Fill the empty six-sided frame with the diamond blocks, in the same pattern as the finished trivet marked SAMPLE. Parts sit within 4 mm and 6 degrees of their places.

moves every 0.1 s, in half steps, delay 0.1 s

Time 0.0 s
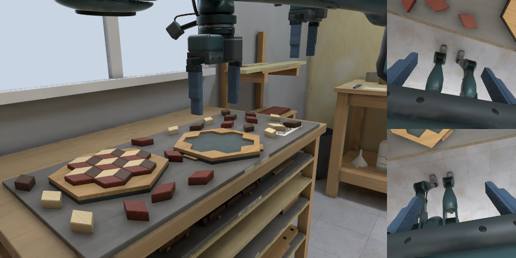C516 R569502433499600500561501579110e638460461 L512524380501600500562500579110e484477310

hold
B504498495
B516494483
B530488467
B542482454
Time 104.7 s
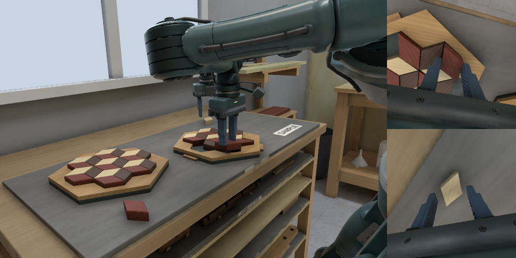C516 R513564526500600500598500521050e583494502 L524561434501600499434500425035e493497366

R500510500 L501510502
R500504500 L500506500
hold
hold
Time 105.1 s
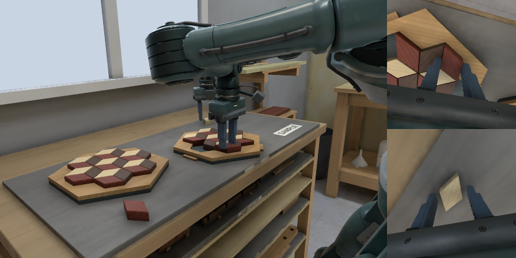C516 R513567526500600500598500521050e583496502 L524563434501600500434501425035e494498366

hold
R500500500500500500460 L500500500500500500510
R500500500500500500460 L500500500500500500506
R500500500500500500460
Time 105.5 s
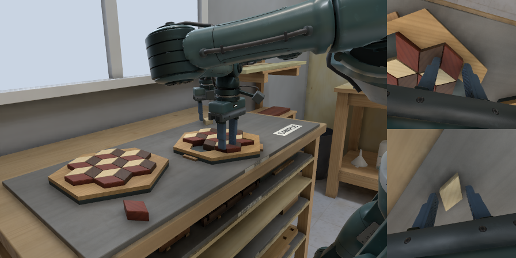C516 R513567526500600500598500521039e583496502 L524563434501600500434501425045e494498366

R500500500500500500461
hold
hold
R500494500 L500496500
R500482500 L500486500
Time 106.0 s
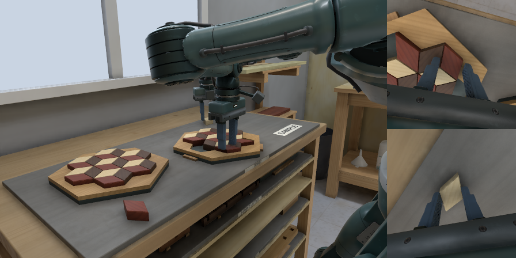C516 R513567526500600500598500521034e583496502 L524563434501600500434501425041e494498366

R499466494 L497476495500498500500
R499454485500504500500 L491468487500496500500
R497452468500508500500 L480466470500490500510
R493454445500510500500 L466466453498484501500
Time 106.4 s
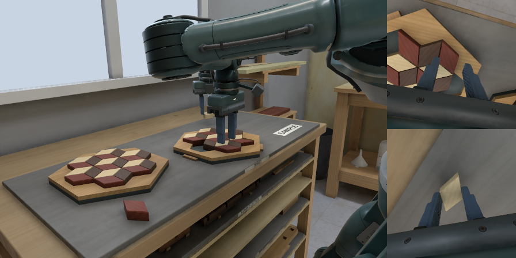C516 R512558522500600500598500518034e585490505 L522556431501600500437501422045e492495362

R490464426500510500500 L453474437500482500500
R487474412498512501500 L444482424500484500500
R486484405498512501500 L440490416500484500500
R487494403500512500500e485486488 L440494416498482501500e508484403
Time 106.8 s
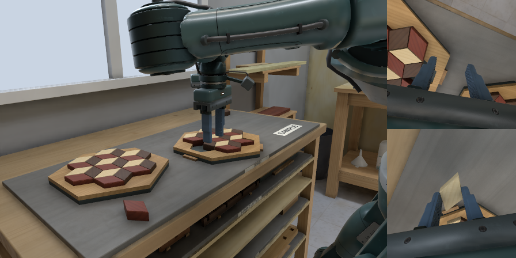C516 R510552506499600500599501510034e586487506 L512552417501600500446500416051e491493348

R487500403500512500500 L440498416498482501500e514482407
R488500405500512500500 L440500416500482500500
R485500404500512500500 L439502415500482500500
R485500404500512500500 L439500415498482501500
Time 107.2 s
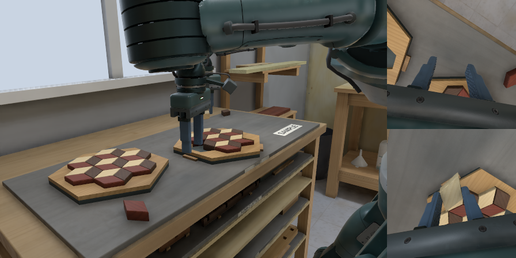C516 R507551485499600500600501501034e582485502 L498552399501600500459501409051e494490327

R486502405498512501500 L440500416498482501500
R486504405498512501500 L440502416500482500500
R487504407500512500500 L441504418500482500500
R488506409500512500500 L443506422498482501500
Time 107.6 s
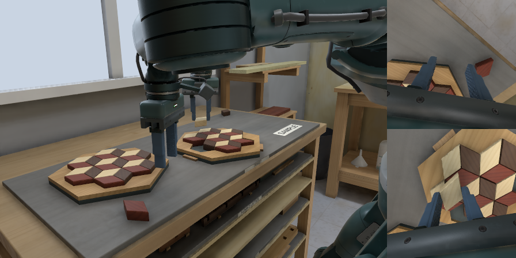C516 R504552464499600499600501492034e575486495 L485552381501600500472500404051e502489310

R487510421500510500500 L450508431498484501500
R490512438498510501500 L459510445498484501500
R494512455498508501500 L472512460500486500500
R497512472500506500500 L483512477501492502500
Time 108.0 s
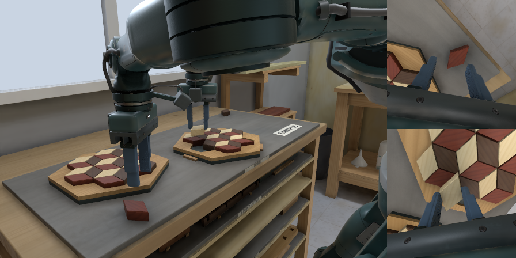C516 R502554447499600499599501483034e567487485 L474554366501600500485500401051e508488300

R498510488500504500500 L492510489499496503500
hold
R500500500
hold
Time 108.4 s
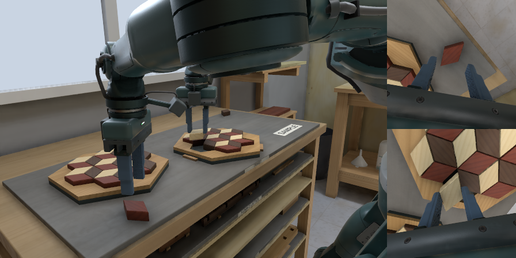C516 R502556445499600499598501481034e567488484 L473556364500600499487499401051e509488300

hold
R500510500 L498510501502500499500
R499520498 L498522501
R497524499 L499534498
R498520501 L499536498499502498500
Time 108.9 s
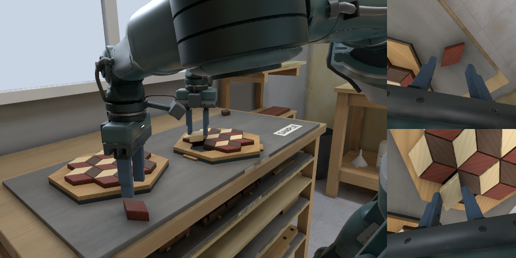C516 R502558445499600499598501481034e566489484 L473558365500600500487500401051e509489300

R502516504 L500534500e493500508
R505514504 L499530503
R504512503 L498520501
R500510500 L500512500
